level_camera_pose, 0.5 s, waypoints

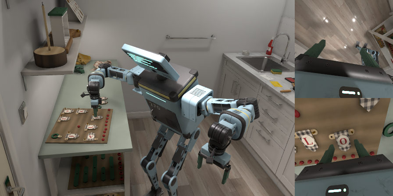R -334 922 1501, 0 100 1, -10 -1 99, 63. L 301 764 779, 0 100 0, -71 0 71, 110. Base. Camera 977, 2 47 88, 100 -4 0
R417730625500600501490499599063 L575691445500600500429500571110 B500500500

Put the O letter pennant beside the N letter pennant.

R417739625500600501489499599063
